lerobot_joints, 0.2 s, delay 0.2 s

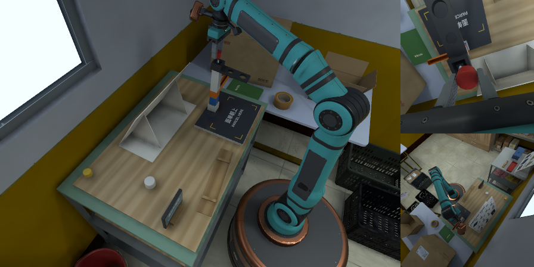R joints 25 2 78 1 100 -17, 607 -246 373, 1 1 -100, 13 99 1, 37. Base. Camera 297 618 959, 25 -58 -78, -90 -43 4
{"j1.pos": 24.5, "j2.pos": 1.8, "j3.pos": 77.6, "j4.pos": 0.7, "j5.pos": 100.0, "j6.pos": -17.1, "grip.pos": 33, "forward.pos": 0.0, "left.pos": 0.0, "turn_left.pos": 0.0}

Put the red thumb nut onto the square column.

{"j1.pos": 25.8, "j2.pos": 2.2, "j3.pos": 78.6, "j4.pos": 0.3, "j5.pos": 99.3, "j6.pos": -20.3, "grip.pos": 0, "forward.pos": 0.2, "left.pos": 0.2, "turn_left.pos": 0.0}
